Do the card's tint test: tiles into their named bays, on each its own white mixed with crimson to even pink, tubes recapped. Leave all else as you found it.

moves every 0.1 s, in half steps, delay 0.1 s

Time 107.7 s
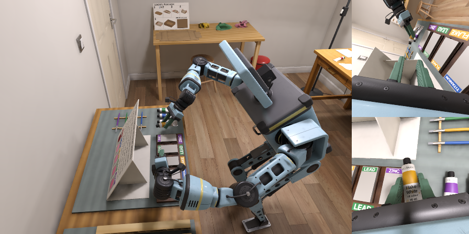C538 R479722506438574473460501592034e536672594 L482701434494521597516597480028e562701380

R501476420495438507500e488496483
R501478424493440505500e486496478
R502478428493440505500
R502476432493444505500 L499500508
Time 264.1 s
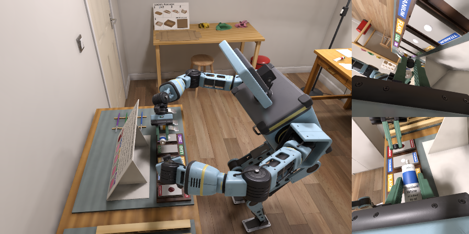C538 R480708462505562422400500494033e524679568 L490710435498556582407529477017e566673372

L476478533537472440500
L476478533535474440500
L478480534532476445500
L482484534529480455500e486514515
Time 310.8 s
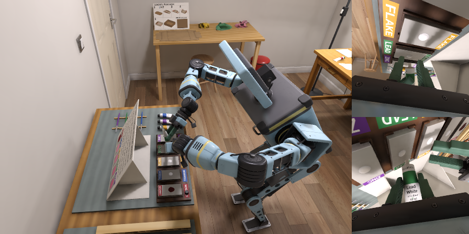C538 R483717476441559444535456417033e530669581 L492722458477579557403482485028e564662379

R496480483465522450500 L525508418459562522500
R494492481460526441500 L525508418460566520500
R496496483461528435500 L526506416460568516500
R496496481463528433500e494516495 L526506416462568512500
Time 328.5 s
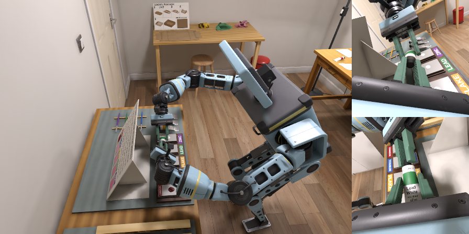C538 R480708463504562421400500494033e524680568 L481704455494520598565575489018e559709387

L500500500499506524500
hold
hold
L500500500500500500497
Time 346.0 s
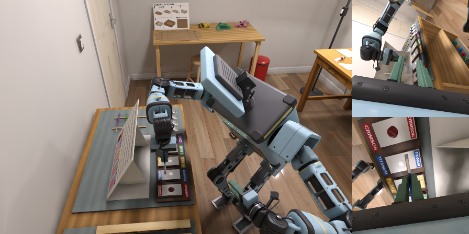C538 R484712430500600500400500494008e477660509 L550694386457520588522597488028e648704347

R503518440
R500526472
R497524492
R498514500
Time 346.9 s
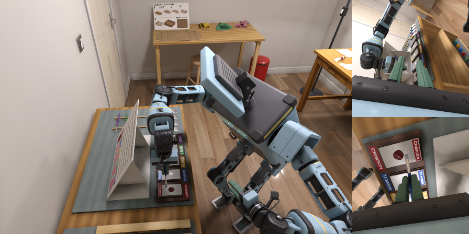C538 R485717418500600500400500494008e481663496 L550694386457520588521597489028e648704347

R533508505
R531508506e502494498
R516510503
R506512502
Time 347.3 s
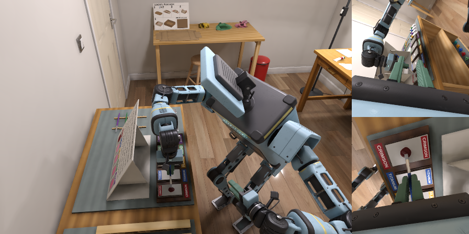C538 R491719419500600500400500494008e481663496 L550694386457520588521597489028e648704347

R500512500
R500510500
hold
hold
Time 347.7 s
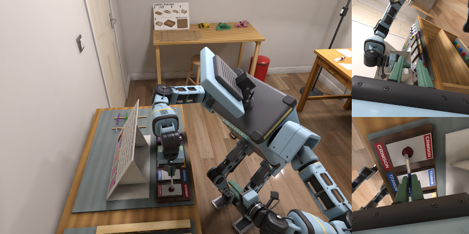C538 R492721420500600500400500494008e481664496 L550694386457520588521597488028e648704347

hold
hold
R500502500
hold
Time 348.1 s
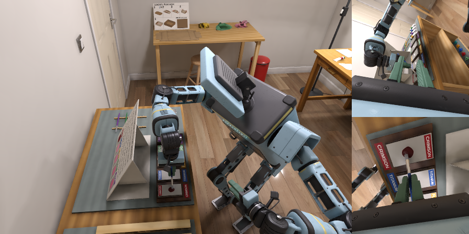C538 R492721420500600500400500494008e481664496 L550694386457520588521597489028e648704347

hold
hold
R500502500
hold
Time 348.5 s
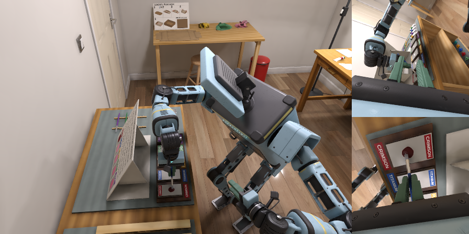C538 R492721420500600500400500494008e481664496 L550694386457520588521597489028e648704347

R500502500
hold
hold
R500490500
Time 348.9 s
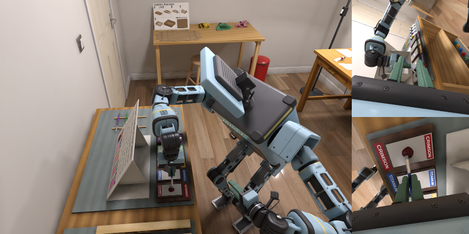C538 R492722420500600500400500494008e480664496 L550694386457520588521597489028e648704347

R498478504502500500500
R488468523508500499500
R476466546514500501500
R465470569522500502500
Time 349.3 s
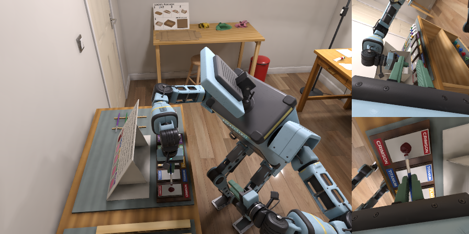C538 R490717423500600504400500494008e481662497 L551694386457520588521597489028e648704347

R464482579526500502500
R473496558518500501500
R488508527510500501500
R497510508
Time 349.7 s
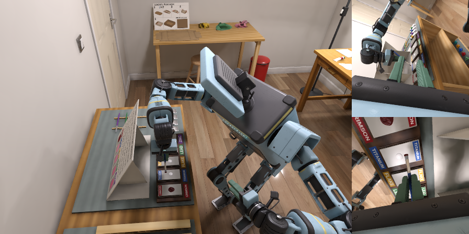C538 R484714436499598518400500494008e479660503 L550694386457520588521597489028e648704347

hold
hold
hold
R510506505
R521512510e498496506
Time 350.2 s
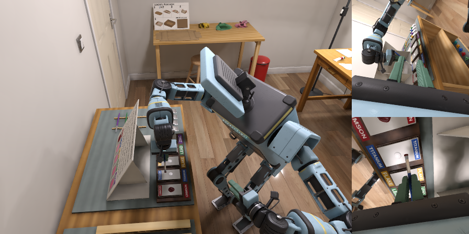C538 R483715437498598519400500494008e479660503 L550694386457520588521597489028e648704347

R525514508
R522514502
R514516501
R502514500
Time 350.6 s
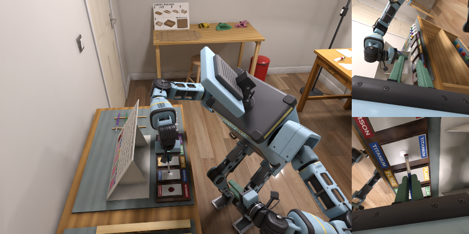C538 R488718438498598519400499494008e478660504 L551694386457520588521597489028e648704347

R498508500
R498504500
R502502506
R505502510
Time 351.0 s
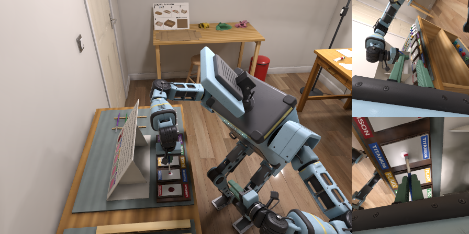C538 R488720438498598519400500494008e478661504 L550694386457520588521597489028e648704347

R506502506
R508502495
R505502488
R501502486
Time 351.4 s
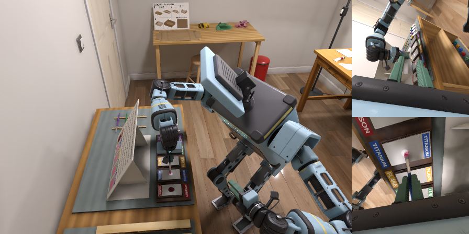C538 R489720439498598519400499494008e478661505 L550694386457520588521597488028e648704347

R495502492
R490502501
R491502511
R497502516
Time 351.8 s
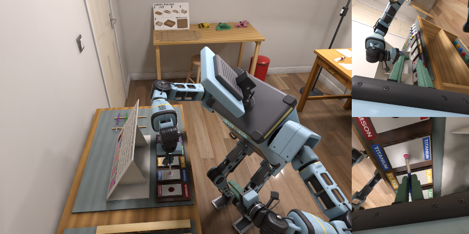C538 R489720438499598519400500494008e478661503 L551694386457520588521597489028e648704347

R505502512500500500500
R508502503
R507502493
R505502486
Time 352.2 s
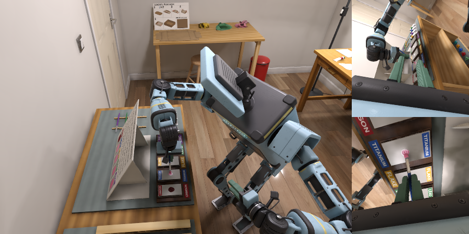C538 R489720440499598519400500494008e478661506 L550694386457520588521597489028e648704347

R499502486
R493502491
R490502503
R491502513
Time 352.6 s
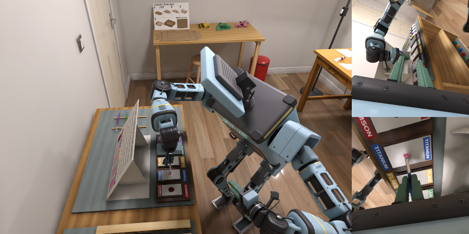C538 R489720437499598519400500494008e478662503 L551694386457520588521597489028e648704347

R497502518
R507502513
R510500501
R509500491
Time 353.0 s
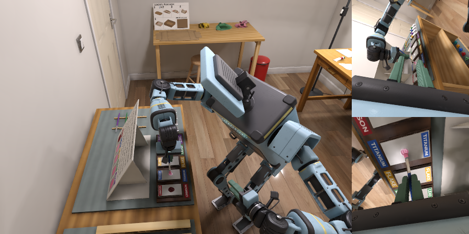C538 R489720440499598519400500494008e477662506 L550694386457520588521597489028e648704347

R503500484
R497502484
R490502495
R489502507
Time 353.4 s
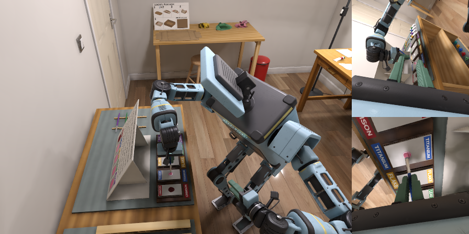C538 R490720438499598519400500494008e478662503 L551694386457520588521597489028e648704347

R493502517
R500502520
R507500511
R512500499
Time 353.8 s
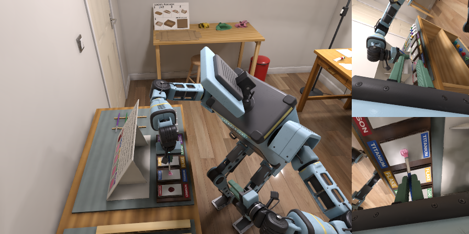C538 R488720440499598519400500494008e477662506 L550694386457520588521597489028e648704347

R509500487
R502500480
R493500485e505496490
R488500497e502494500
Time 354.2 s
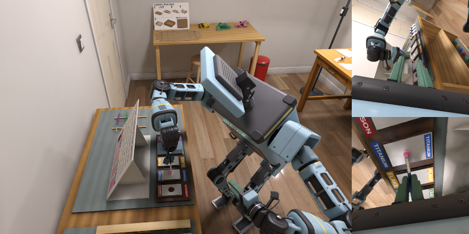C538 R490720438499598519400500494008e478662503 L550694386457520588521597489028e648704347

R489500511
R496500520
R504502520
R511500511
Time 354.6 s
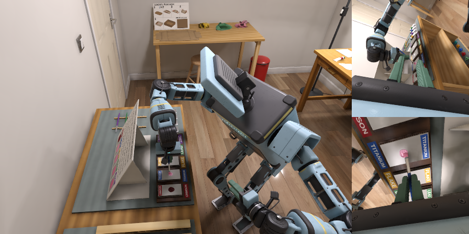C538 R488720440499598519400500494008e478661506 L550694386457520588521597489028e648704347

R512500495
R511500483
hold
R502500496
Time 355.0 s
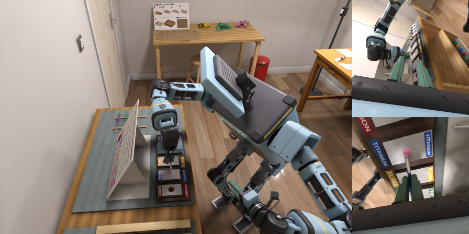C538 R490721439499598519400500494008e478661505 L550694386457520588521597489028e648704347

hold
hold
R495500492
R489502487
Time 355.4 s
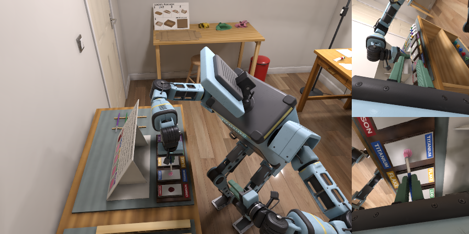C538 R490721439499598519400500494008e478661505 L550694386457520588521597489028e648704347

R486502499
R487502515
R496502522
R506500522
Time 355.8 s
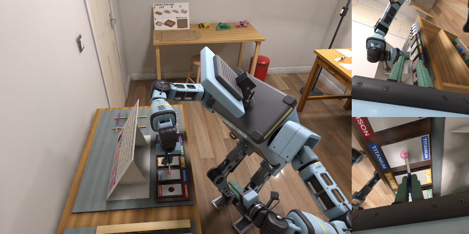C538 R488721439499598519400500494008e478662505 L551694386457520588521597489028e648704347

R513500509
R513500493
R508500479
R498500474
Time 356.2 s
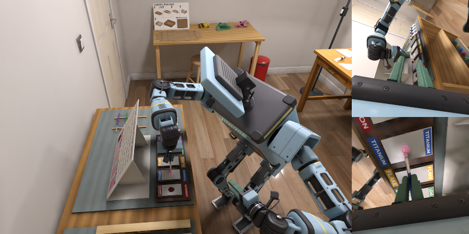C538 R490721441499598519400500494008e477662506 L550694386457520588521597489028e648704347

R489500487
R484500503
R487502519
R498502526
